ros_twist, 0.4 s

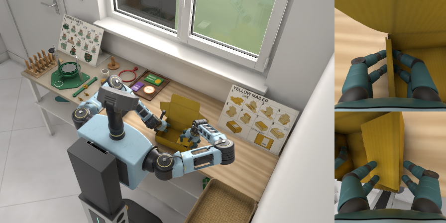R 483 -141 73, 9 30 -95, 7 -95 -30, 54, tips 19 -35 131, 19 35 131, -19 35 131, -19 -34 131. L 528 59 39, 62 2 -79, 4 -100 0, 3, tips 19 7 128, 19 -12 127, -19 -10 127, -19 10 128. Base. Camera -531 -607 1492, 59 36 -72, 55 -84 3

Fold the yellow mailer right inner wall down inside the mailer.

right_twist: {linear: {x: 0.002, y: 0.018, z: -0.013}, angular: {x: -0.54, y: -0.11, z: 0.00}}
right_gripper: {position: 0.054}
right_thumb: {thumb_x: 0.000, thumb_y: 0.000, thumb_z: 0.000}
right_index: {index_x: 0.000, index_y: 0.000, index_z: 0.000}
right_middle: {middle_x: 0.000, middle_y: 0.000, middle_z: 0.000}
right_ring: {ring_x: 0.000, ring_y: 0.000, ring_z: 0.000}
left_twist: {linear: {x: 0.000, y: 0.001, z: 0.000}, angular: {x: 0.00, y: 0.00, z: 0.00}}
left_gripper: {position: 0.000}
left_thumb: {thumb_x: 0.000, thumb_y: 0.000, thumb_z: 0.000}
left_index: {index_x: 0.000, index_y: 0.000, index_z: 0.000}
left_middle: {middle_x: 0.000, middle_y: 0.000, middle_z: 0.000}
left_ring: {ring_x: 0.000, ring_y: 0.000, ring_z: 0.000}
cmd_vel: {linear: {x: 0.000, y: 0.000}, angular: {z: 0.000}}
